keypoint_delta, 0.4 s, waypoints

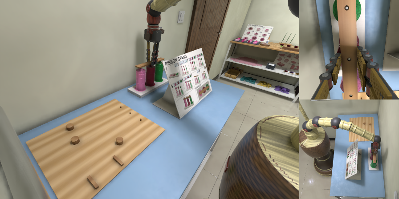R 25 293 883, 0 100 0, 76 0 -65, 31. Base. Camera 1262, 3 55 83, 100 -5 0

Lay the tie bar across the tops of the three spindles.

R500510500507500493493500505 B500500500
